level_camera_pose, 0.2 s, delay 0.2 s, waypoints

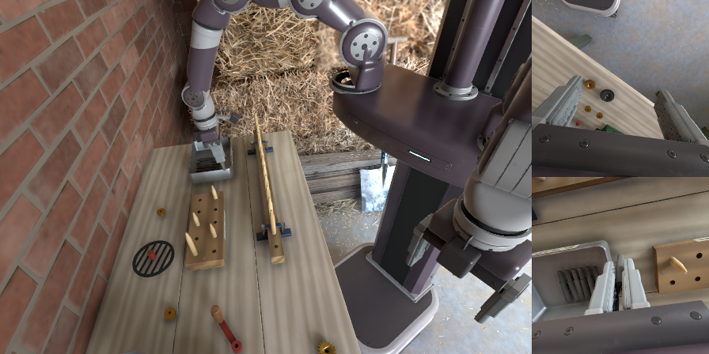R -197 559 734, 10 99 0, 12 -1 -99, 12. L 225 409 207, 0 100 0, 56 0 -83, 94. Base. Camera 684, -6 67 74, 100 9 0
R451640434510599500512499401012 L556602302500600500556500417094 B500500500

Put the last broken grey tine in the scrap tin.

R444641450518598502512500401000
